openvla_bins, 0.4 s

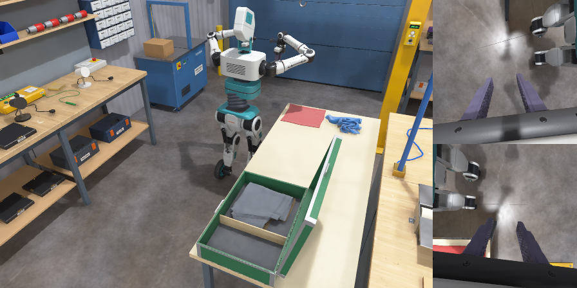R 511 -674 2730, -8 77 63, 55 -49 67, 50. L 292 -748 2856, 16 85 50, -55 50 -67, 50. Base. Camera 1319, -4 -82 -57

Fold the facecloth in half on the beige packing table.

128 128 127 128 128 128 99 128 128 128 128 128 128 99 145 126 94
